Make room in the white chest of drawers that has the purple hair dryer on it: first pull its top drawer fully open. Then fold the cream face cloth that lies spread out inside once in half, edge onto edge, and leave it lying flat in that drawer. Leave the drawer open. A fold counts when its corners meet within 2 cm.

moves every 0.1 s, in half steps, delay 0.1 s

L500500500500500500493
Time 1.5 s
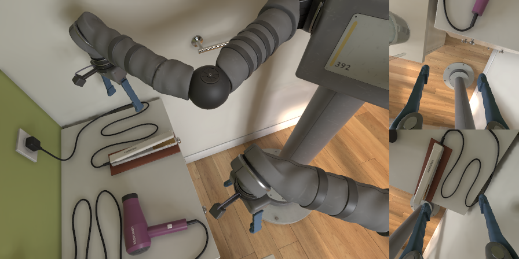C556 R431641374500600500418500557124e504589335 L524661287500600500458500591124e605605268

L495512503498500504500
L486530508496502509480
L474558515492504519500
L464582522490504527474
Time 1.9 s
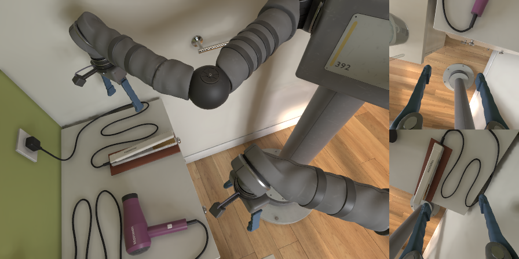C556 R431641374500600500418500557124e504589335 L523663288498600499458500591105e605606268

L455600527487506533500
L449614531485506537485
L446622535482506541500
L443626537484506543486
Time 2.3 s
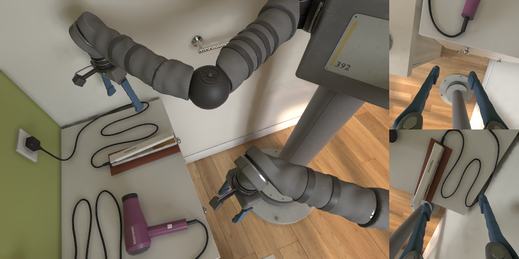C556 R431641374500600500418500557124e504589335 L516679292481598493461500592075e608618272

L442626535484506543500
L441628533484508543494
L441626526485506537500
L440622517488506531500
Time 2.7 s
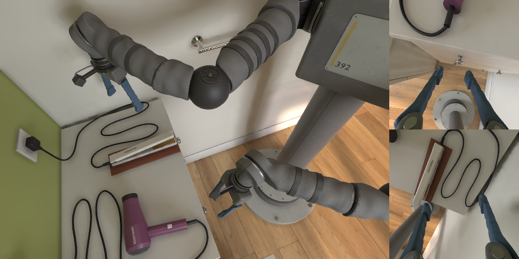C556 R431641374500600500418500557124e504589335 L507698297461591485464500593056e612633279

L445608505492504521500
L450594498
L460572491
L471554490
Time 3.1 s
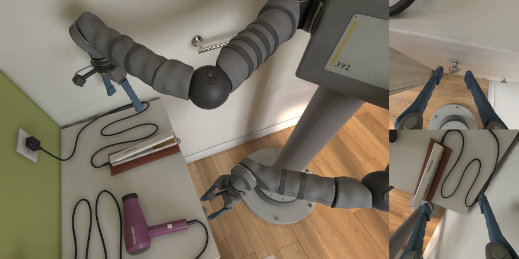C556 R431641374500600500418500557124e504589335 L499715298451585482466500594056e610640289

L480534491
hold
L496508498498500501500
L497502499498500501460
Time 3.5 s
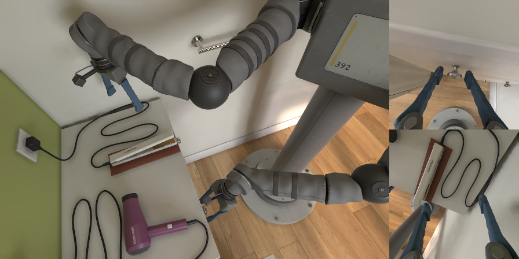C556 R431641374500600500418500557124e504589335 L496721297450585482466500594056e606640294

L500500500500500500460
L500500500500500500460
hold
L500500500500500500460
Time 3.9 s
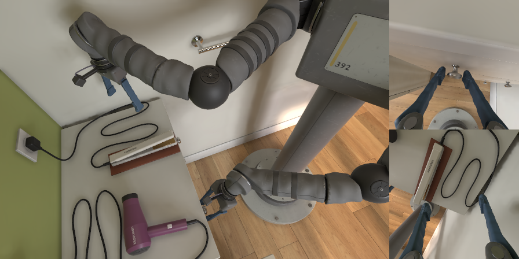C556 R431641374500600500418500557124e504589335 L496721297450585482466500594033e606640294

L500500500500500500471
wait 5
L503500501
L512500504
L525500511
L548500518
L575500527
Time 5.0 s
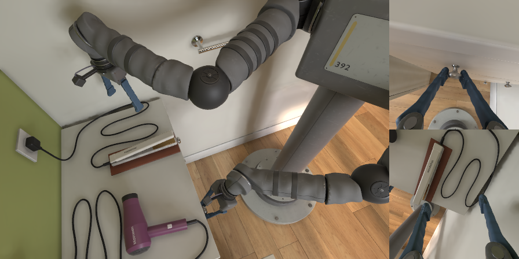C556 R431641374500600500418500557124e504589335 L496721297450585482466500594029e607640294

L603500539
L620500545
L632500549
L639500552
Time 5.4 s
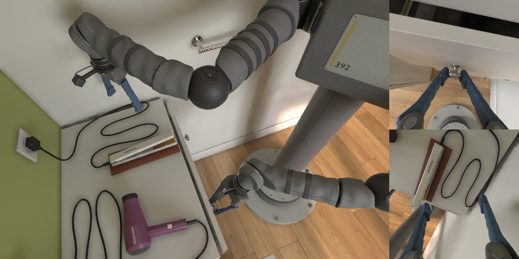C556 R431641374500600500418500557124e504589335 L508721301450584481465500594029e618646289

L642500555
L644500554
L644500554
L645500555
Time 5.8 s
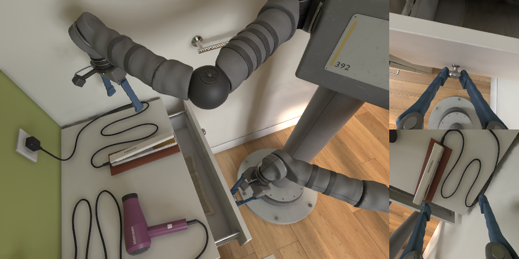C556 R431641374500600500418500557124e503589335 L528721308450584481465500594029e636654286

L645500555
L646500557
L646500557
L643500556
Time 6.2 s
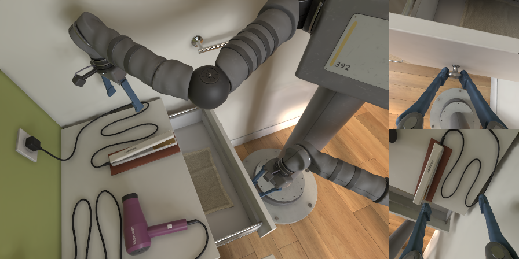C556 R431641374500600500418500557124e504589335 L549721316450584480465500594029e654659287

L631500552
L616500545
L593500538
L571500530
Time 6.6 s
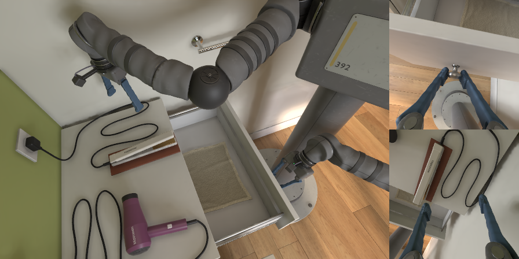C556 R431641374500600500418500557124e504589335 L568721323449584480465500594029e670660289

L548500522
hold
hold
hold
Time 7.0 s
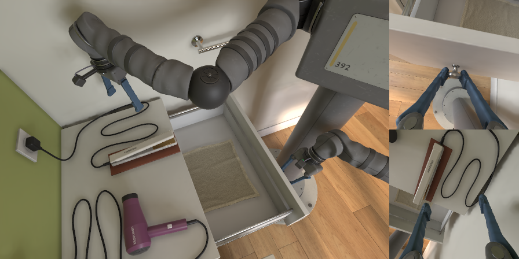C556 R431641374500600500418500557124e504589335 L575721325450584481465500594029e677660290

hold
L516500511
L522500513
L524500513
L528500516
L528500516
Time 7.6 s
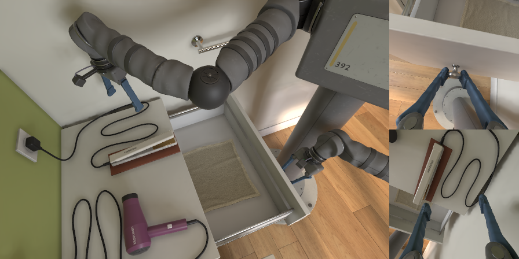C556 R431641374500600500418500557124e504589335 L576721325450584481465500594029e677660290

L528500516
L528500516
L528500516
L528502516e517494497
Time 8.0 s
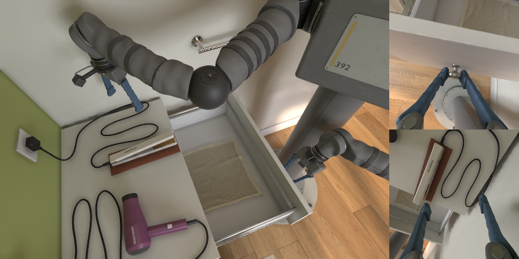C556 R431641374500600500418500557124e504589335 L578721326450584481465500594029e679660291

L531502516e517494497
L500500500500500500500
L499500503502500499500
hold
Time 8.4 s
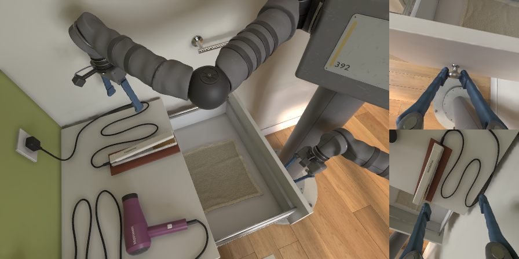C556 R431641374500600500418500557124e504589335 L579721326449584480465501594029e680660290

hold
hold
hold
R500500500500500500493 L500502504502500499522
R500500504505502504500
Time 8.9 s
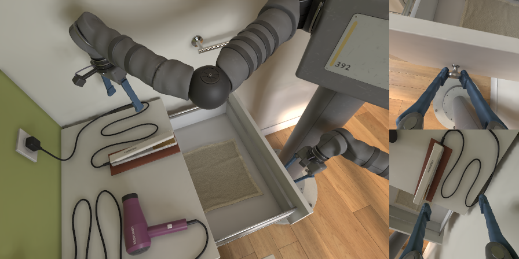C556 R431641374500600500418500557124e504589335 L579721326450584481465501594029e679660290

R500500507511502507482 L500502504502502499500
R501498513520504514500
R502498515526506520474
R502498520531508524500
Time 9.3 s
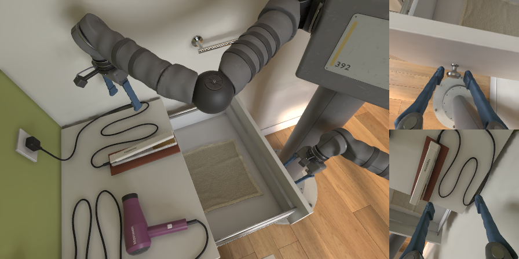C556 R431641375496600506419493558101e506592334 L579721327450584482466500594051e679660290

R503498521535508528479 L501496502
R504498526539508530500 L509484504
R504500530542506531476 L518466503502502499500
R505502532541504534500 L532450488504508495500
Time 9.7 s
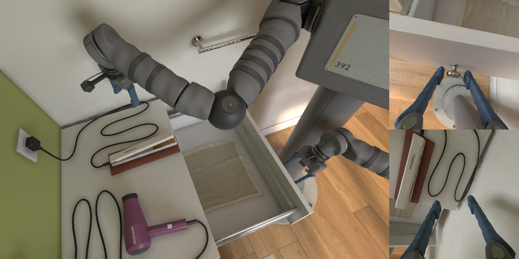C556 R432640379482595525424470558065e514605331 L579720327450584482466500594051e679660290

R505506536541504534476 L540438466508516490500
R508510540539502535500 L547434439512526486500
R509514542539500535492 L548430417516536484500
R512522547538494536500 L546428409518542480500e535370367
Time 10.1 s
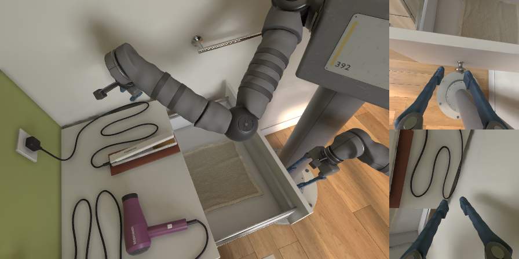C556 R432641385467583546433445550027e524622332 L585711322453588490474497597051e684655284

R516530551538490536500 L543426404518544480497e530358375
R524546560535484535500 L536422408518544480500
R534562564530476531500e616650627 L529422413516546481495
R545580564523466523500e622654672 L515422421515546482500
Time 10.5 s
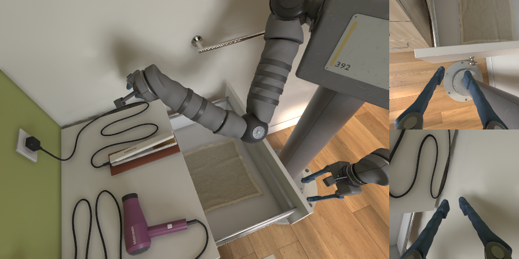C556 R435646393450564558443425534026e537643342 L592700308462592508497490599046e690635264

R557594559515460514500e624644715 L503424428510546482497
R570606547508454502500e629612714 L485428444507548484500
R579612534501452490500e630576693 L468434458502550487497
R587614518495452480500e619546683 L444446480495550491500
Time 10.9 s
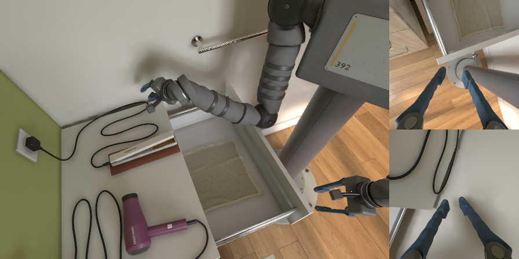C556 R444661402433555551445418515026e556666370 L593688297474594521520484597040e688618254

R593612507493454474500e608524661 L423462500488550496497
R597608495492458467500e597508635 L401484522482548501500
R600606484492460463500e581496631 L387504537477546504497
R606602474492464460500e570490612 L379526551475544508500
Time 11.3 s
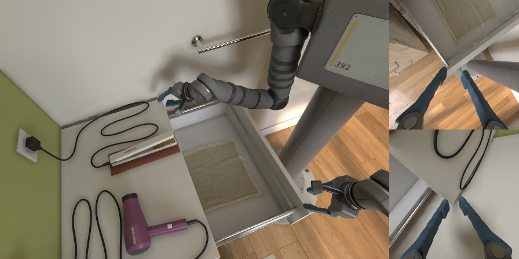C556 R458677403431565533432426502026e574672396 L581683297482596521545489589034e672614249

R609600467493466457500 L377542560474544511500
R614596457495468456500e552484576 L381560562474542511500
R616594449494468455500e537482573 L384572560476542510496
R619590445497472455500e531484559 L391586556477544509500
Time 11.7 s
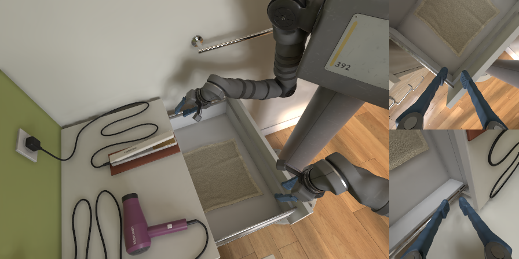C556 R475693397442579519419442491026e585670411 L562689305482598512565503576031e648620253

R620584440498474454500e525488534 L397596550478546506500
R620580435501476455500e522492513 L409606543480548505500
R619574431503478454500e500496523 L418612535480548502496
R611568436505480457500e490498522 L434608526484544500500
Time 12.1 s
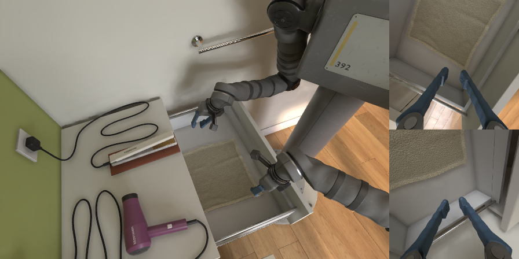C556 R493706388459591511410462479026e591668418 L546704313482598506582512557027e630628263

R599558440506484464500e487502513 L448600515486540499500
R581546452505488469500 L462582507489532497500
R563534462503490477500 L474566504492526498500
R540522474 L484542500495516499500
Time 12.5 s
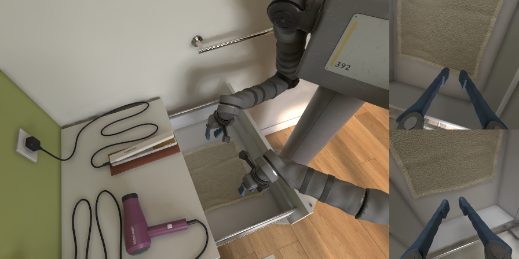C556 R508715379476596511407481470026e590667420 L538719316484599502592514537026e620634274

R521512485500496493500
L496508500
hold
hold
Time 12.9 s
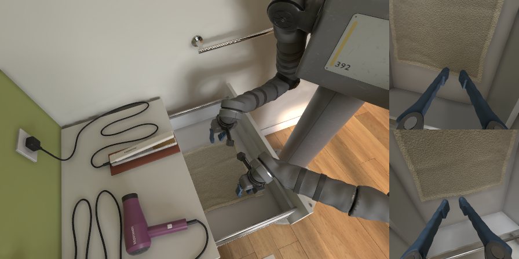C556 R512717376480597511407485468026e590668419 L536723316485599501594514532026e618636277

hold
R512508504500500496500 L508504502502500499500
R527516510502500492500 L519508505502500496500
R546526514503502489500e522490513 L531512509503500493500
R557534517504502488500e517488529 L538514512504500491500
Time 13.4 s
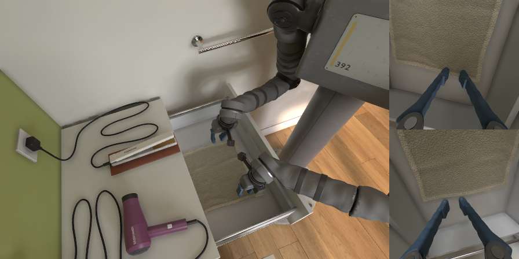C556 R514718377483598512406487468026e591667419 L538723316486599502594513532026e618636277

R568542520505502485500e512486544 L547518516503500486500
R572546522507500484500e516486539 L555522518505500485500
R569548522504500484500e523486526 L558530519504500484500
R559548516503500486500e526488512 L554534516505500485500
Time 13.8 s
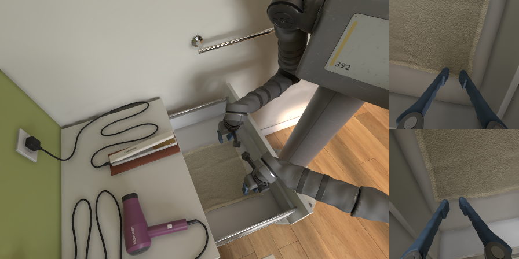C556 R524724380490598515405495468026e594665424 L545726319492600504594506532026e620637277

R539546511e515492510 L539538511
R523542507501500495500e502496511 L525536506
R512532504e490500515 L511530503
R504522502e485500518 L504522502
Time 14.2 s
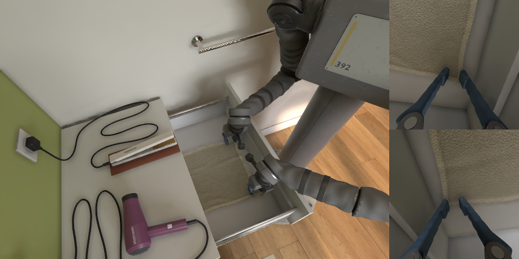C556 R530731382495599516405500468026e596664426 L551732320497600506595501532026e622640278

Re486500515
hold
hold
R500506500
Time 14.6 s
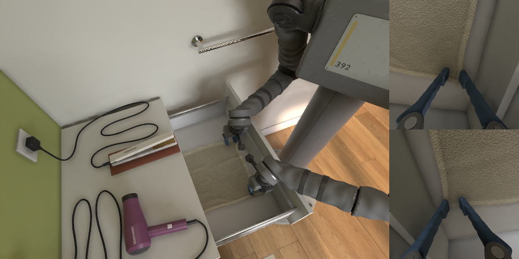C556 R531733382495599516405500468026e594664429 L551733320497600506595501532026e622641279

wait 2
R497506499502500499493 L498506501500500500492
R495504499502500499490 L495506499500500500490
R492504498500500500490 L492506498500500500490
R489504497500500500490 L491506496500500500490
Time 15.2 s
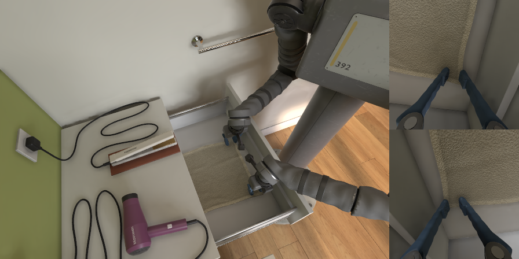C556 R530733382495599516405501468025e594664429 L551733321497600506595501532024e622641279

R489504497500500500492 L491504496500500500492
R489504497500500500492 L491504496500500500493
R492502498
hold
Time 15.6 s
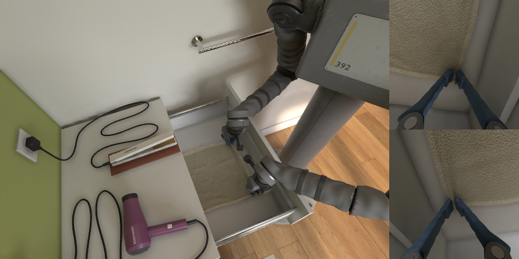C556 R529733381496599516405501468006e593665428 L549733320498600506595500532007e621640280

hold
hold
R492490498502500503500 L493492497499500503500
R486478497501500506500 L485478495499500505500
R475460494503500512500 L476460491497500511500
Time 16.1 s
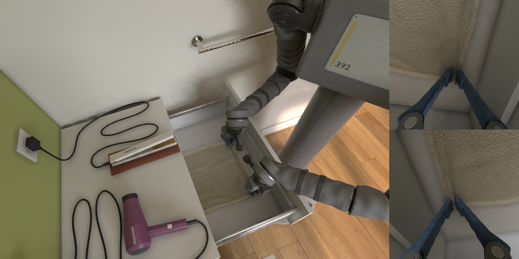C556 R528733381495599516405501468006e592665428 L549733320497600506595501532007e620640280

R466444490503498517495 L465444488496500516500
R448432482502498522500e472508500 L449432484496500524500
R430426477504498526500 L430426477494500529500
R411432472503498528500 L411430472493500532500
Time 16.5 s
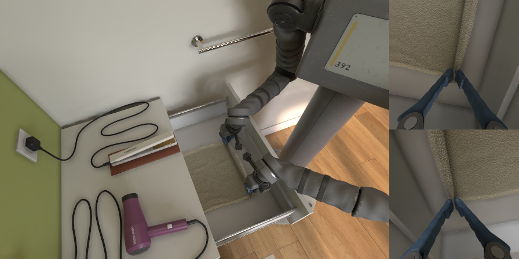C556 R524726380487598517406494468003e591665428 L544726318490599504594508532007e621638277

R397442468503498528500 L399440467493500535500
R388462465504498526500 L387460463492498533500
R381482462503500521500e422522456 L383482461492498530500
R381508462502500515500e418520453 L383508461495500522500
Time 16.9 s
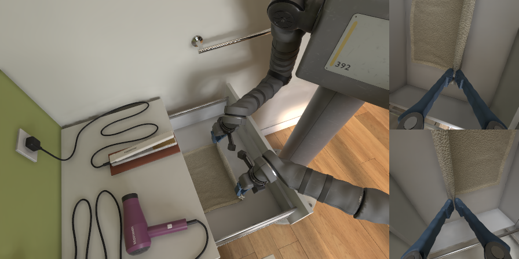C556 R509716375473595518408481466003e582669424 L530716314473596500591526532005e619635275

R384528462e418516453 L387528463496500516500
R392542464e427512453 L395542465497500511495
R402548468e436508455 L403548467498500508500
R418548472e448506459 L418548472
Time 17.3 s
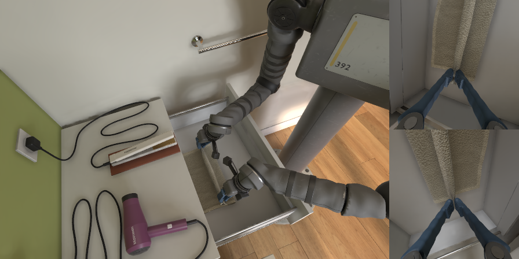C556 R491719369468593520409476466003e569672416 L512719308464593498588535531005e611635282

R433546477e459502466 L433546477
R450536483 L450538483
R465528488 L467528487
R480516493 L481518492
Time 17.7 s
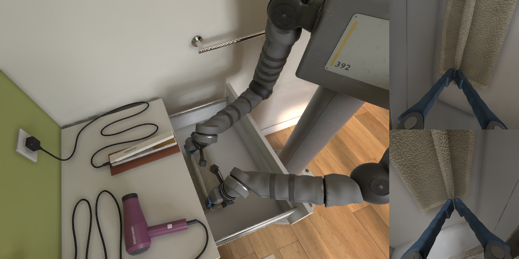C556 R479726365468593520409475466003e561672410 L500726304462592498588537531003e602635294

hold
L496504498
hold
hold
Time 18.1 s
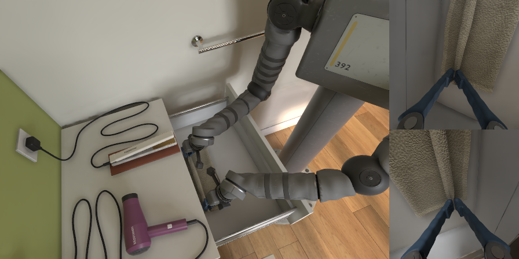C556 R477728365467593519409475466003e559672409 L498728303462592498588537531003e599634298

hold
R500500500498500501519 L500500500500500500519
hold
hold
hold
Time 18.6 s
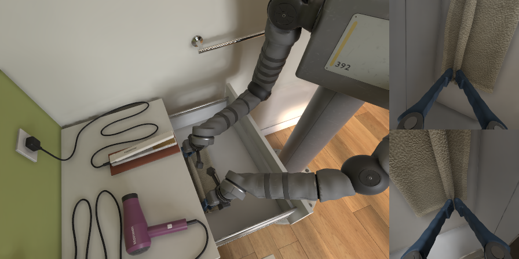C556 R477728365467593519409475466003e560672409 L498728303462592498588537531017e599634298

hold
hold
R502494499 L500492500
R502482499 L500480500
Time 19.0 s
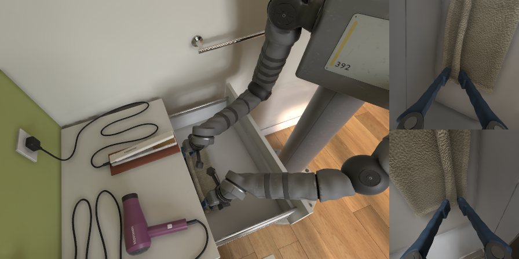C556 R477728365467593519409474466022e560672409 L498728303462592498588537531022e599634298

R505462497 L504462500
R510442494 L512442500
R521420492502500503500e491498512 L526420501498498501500
R534400491501498509500e500498519 L539400502497498499500
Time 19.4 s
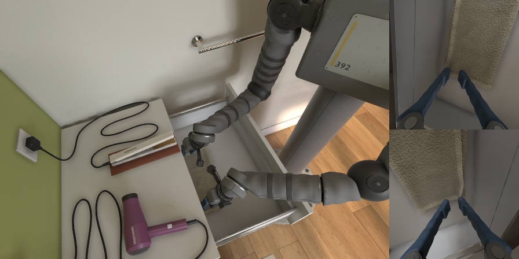C556 R478722364467593518409474466022e559672409 L499722303461592497587537531022e601633294

R547384493502498515516e510498524 L549384503495498499516
R555374498501498521500 L556376504492498498500
R557376501502498522522 L556378504492498498522e530450426
R555384502500498523500 L553386503492498498500
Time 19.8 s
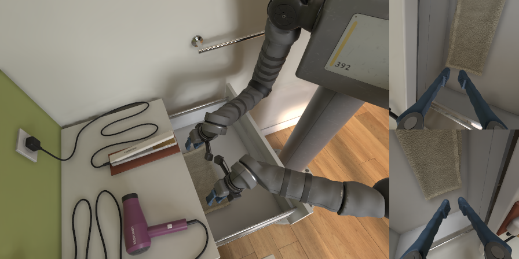C556 R485704363459589518412467465022e561672412 L506704304461592494587539531022e607629281

R547400504502498522500 L546402503493498497500
R540418504501498518500 L539420502493498497500
R528442504503500512500 L528442504
R515466502 L517466501
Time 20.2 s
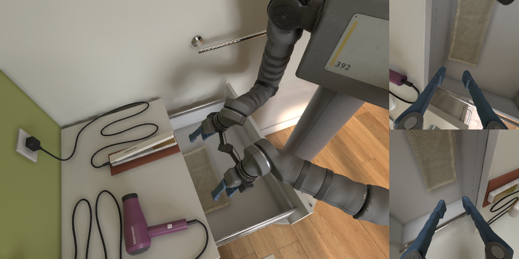C556 R492689364449584518417457464044e567672413 L513689304462592490587539530044e611622272

hold
L502496499499500498500
hold
L500500500
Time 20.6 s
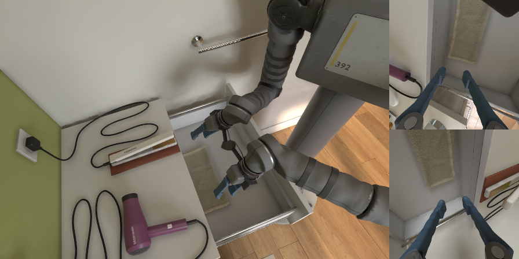C556 R493686364447583519418456464044e571672411 L514686304462592489587539530044e611620270

hold
hold
hold
hold
